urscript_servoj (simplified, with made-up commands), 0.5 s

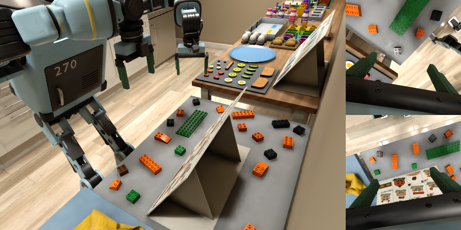R joints 132 13 -94 97 -72 88 -97, 432 5 326, 0 0 -100, 0 100 0, 110. L joints 134 68 -119 119 93 -78 -10, 418 339 199, -1 0 -100, -87 -50 1, 110. Torso joints 434. Base. Camera 932 -468 652, -51 64 -58, 81 58 -8
right: servoj([2.3123, 0.2266, -1.6357, 1.6987, -1.2504, 1.5404, -1.6852])
right: rq_move(0)
left: servoj([2.3454, 1.1790, -2.0684, 2.0852, 1.6199, -1.3683, -0.1814])
left: rq_move(0)
set_torso([0.434])
set_base([0.000, 0.000, 0.0000])

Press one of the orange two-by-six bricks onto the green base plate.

right: servoj([2.3124, 0.2286, -1.6356, 1.6999, -1.2501, 1.5407, -1.6859])
left: servoj([2.3457, 1.1774, -2.0679, 2.0857, 1.6203, -1.3687, -0.1796])
set_base([0.073, 0.078, -0.0560])
